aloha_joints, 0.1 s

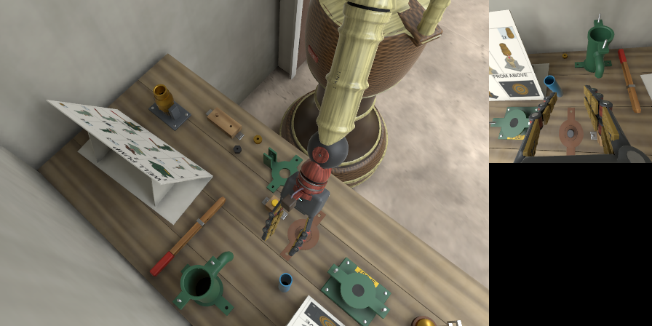R joints -47 25 39 78 -74 10 -87, 588 532 994, 51 31 -80, 44 -90 -7, 60. Torso joints 321. Camera 709 712 1975, -12 -38 -92, -91 42 -6
[-0.820, 0.429, 0.684, 1.353, -1.291, 0.169, -1.523, 0.45, 0.321]

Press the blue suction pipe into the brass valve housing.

[-0.844, 0.481, 0.634, 1.341, -1.332, 0.126, -1.607, 0.45, 0.321]
